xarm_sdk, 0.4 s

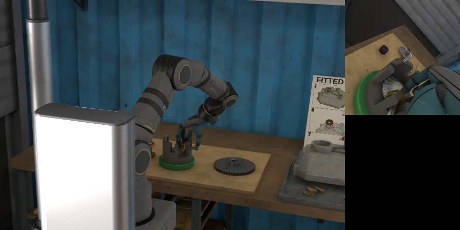R 502 -30 82, 0 5 -100, 3 100 5, 27, tips 13 11 104, 13 64 105, 6 37 54. Base. Camera -1179 -529 760, 90 30 -31, 32 -95 2
arm.set_servo_cartesian([502.4, -29.8, 81.7, 177.0, -0.1, 178.1])
arm.set_gripper_position(281)
arm.move_thumb(12.7, 11.4, 104.2)
arm.move_index(12.7, 64.2, 105.2)
arm.move_middle(5.6, 37.0, 53.6)
base.move(0.0, 0.0, 0.0)

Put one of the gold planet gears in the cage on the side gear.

arm.set_servo_cartesian([502.4, -29.7, 81.8, 177.0, -0.2, 178.1])
arm.set_gripper_position(334)
arm.move_thumb(12.7, 7.7, 104.2)
arm.move_index(12.7, 69.5, 105.2)
arm.move_middle(5.6, 37.1, 55.0)
base.move(0.1, -0.2, 0.0)
